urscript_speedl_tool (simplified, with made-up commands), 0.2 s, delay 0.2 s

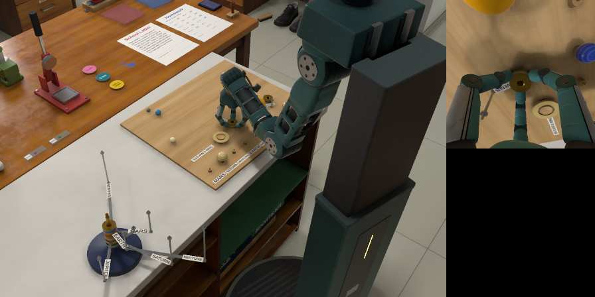R 53 1140 1343, 1 100 0, -8 0 -100, 30, tips 0 -24 151, 20 12 151, -21 12 151. Base. Camera 1167, 1 69 73, 100 -2 0

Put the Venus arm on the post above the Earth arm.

speedl(in_tool([-0.009, 0.004, -0.107, 0.00, 0.00, 0.00]), a=5)
rq_move(229)
set_thumb([0.000, 0.000, 0.000])
set_index([0.000, 0.000, 0.000])
set_middle([0.000, 0.000, 0.000])
set_base([0.000, 0.000, 0.00])
